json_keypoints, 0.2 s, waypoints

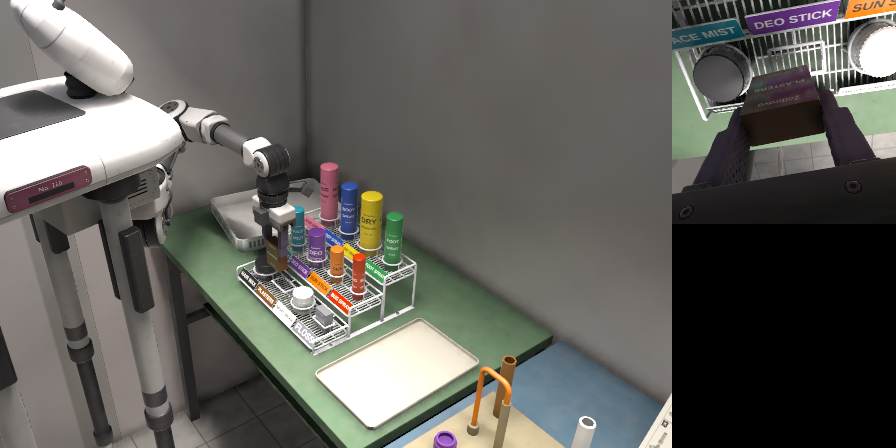R 499 -142 143, 1 0 -100, -17 -99 0, 50. Base. Camera -381 -1081 958, 66 56 -51, 65 -76 1
{"arm": {"points": [497.9, -142.2, 263.3, 504.4, -107.2, 143.4, 492.7, -176.6, 143.2]}, "base": [0.0, 0.0, 0.000]}

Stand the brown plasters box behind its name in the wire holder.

{"arm": {"points": [502.3, -158.1, 233.3, 509.8, -126.3, 113.1, 495.3, -191.4, 113.5]}, "base": [-0.1, 0.0, 0.000]}
